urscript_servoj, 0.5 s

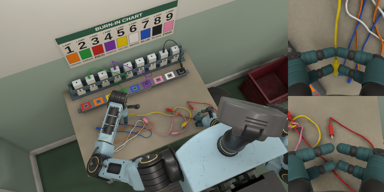R joints -48 14 -22 128 -31 -37 123, 309 -140 822, 72 9 -69, 13 -99 0, 2, tips 19 -10 108, 19 9 108, -19 9 108, -19 -9 107. L joints 27 42 -42 98 48 -92 17, 447 243 846, 0 0 -100, -94 33 0, 0, tips 19 6 108, 19 -7 108, -19 -11 108, -19 11 108. Torso joints 771. Base. Camera -32 303 2125, 39 -14 -91, -37 -93 -1
servoj([-0.8358, 0.2503, -0.3819, 2.2343, -0.5410, -0.6372, 2.1465]) # right
rq_move(250) # right
set_thumb([0.019, -0.010, 0.108]) # right
set_index([0.019, 0.009, 0.108]) # right
set_middle([-0.019, 0.009, 0.108]) # right
set_ring([-0.019, -0.009, 0.107]) # right
servoj([0.4749, 0.7299, -0.7376, 1.7092, 0.8416, -1.6038, 0.2903]) # left
rq_move(255) # left
set_thumb([0.019, 0.006, 0.108]) # left
set_index([0.019, -0.007, 0.108]) # left
set_middle([-0.019, -0.011, 0.108]) # left
set_ring([-0.019, 0.011, 0.108]) # left
set_torso([0.771])
set_base([0.000, 0.000, 0.0000])

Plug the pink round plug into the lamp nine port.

servoj([-0.6497, 0.6196, -0.4292, 2.4214, -0.0600, -0.8696, 1.9096]) # right
rq_move(205) # right
set_thumb([0.019, -0.019, 0.109]) # right
set_index([0.019, 0.019, 0.109]) # right
set_middle([-0.019, 0.019, 0.109]) # right
set_ring([-0.019, -0.019, 0.109]) # right
servoj([0.4757, 0.7289, -0.7379, 1.7082, 0.8416, -1.6041, 0.2901]) # left
set_thumb([0.019, 0.002, 0.105]) # left
set_index([0.019, 0.000, 0.103]) # left
set_middle([-0.019, -0.005, 0.104]) # left
set_ring([-0.019, 0.005, 0.104]) # left
set_base([0.000, 0.000, 0.0001])
